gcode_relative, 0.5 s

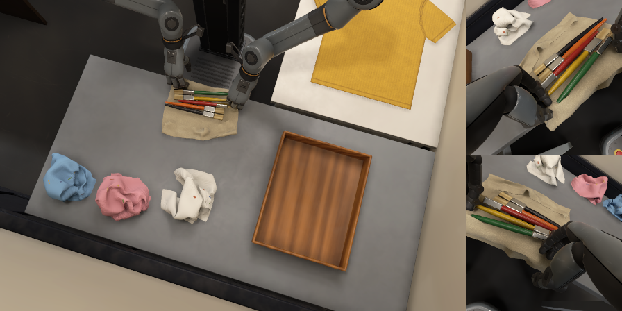R 338 30 21, -10 17 -98, 99 4 -9, 36, tips 16 20 124, 26 73 124, 6 73 125, -15 73 121. L 354 215 19, -18 -12 -98, -98 9 17, 4, tips 17 -37 124, 24 -57 125, 6 -57 124, -13 -57 121. Base. Camera 787 349 1165, -19 -6 -98, -30 95 0

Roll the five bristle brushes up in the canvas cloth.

T1 G91 G1 X0.0 Y0.0 Z0.0 A0.0 B0.0 C0.0 S36.6
T1 M100 (ring) 0.0 0.6 -1.2
T2 G91 G1 X5.5 Y0.4 Z0.2 A0.0 B0.0 C0.0 S5.8
T2 M100 (middle) 0.0 -1.4 0.7
